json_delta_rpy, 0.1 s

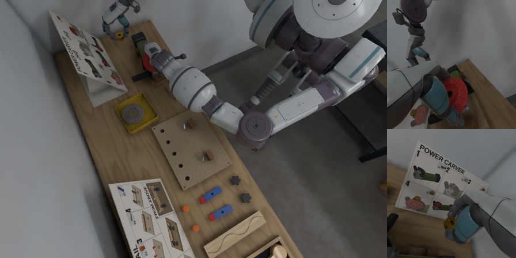R 587 -719 1038, 2 -1 -100, 86 -50 2, 32, tips 22 32 153, 34 84 154, 9 84 154. L 536 -519 973, -8 -28 -96, 18 94 -29, 108, tips 21 6 153, 30 -123 155, 5 -122 155. Base. Camera 925 154 1868, -28 -27 -92, -72 69 1

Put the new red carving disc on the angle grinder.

{"right": {"grip": 0.14}, "left": {"position": {"x": -0.3, "y": 0.0, "z": -2.9}, "grip": 0.78}}
